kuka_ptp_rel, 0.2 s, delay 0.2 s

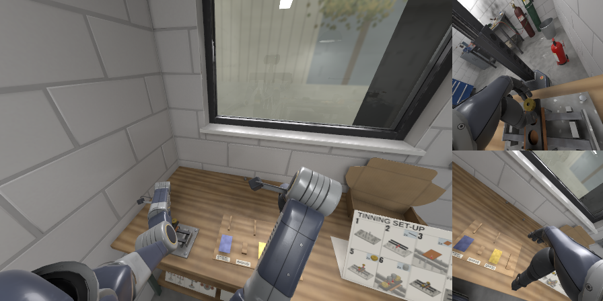R joints -70 65 51 108 -59 -98 -17, 466 -39 398, 0 0 -100, 100 0 0, 96, tips 15 -12 123, 21 106 124, 4 106 125, -13 107 122, -28 104 102. L joints 26 52 25 25 -27 -112 169, 414 446 74, -1 0 -100, 90 44 -1, 34, tips 15 -22 124, 24 -71 125, 7 -71 125, -10 -41 66, -22 -39 60. Torso joints 757. Base. Camera 120 31 803, 82 27 -51, 31 -95 0

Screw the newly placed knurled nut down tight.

L: PTP_REL {A1 -0.54, A2 -0.45, A3 -0.81, A4 0.65, A5 -0.36, A6 -0.14, A7 -1.93}
L: GRIP(20.8)
L: SET_thumb({thumb_x 0.1, thumb_y -2.3, thumb_z 0.0})
L: SET_index({index_x 0.0, index_y 3.5, index_z 0.1})
L: SET_middle({middle_x 0.3, middle_y 2.8, middle_z 0.0})
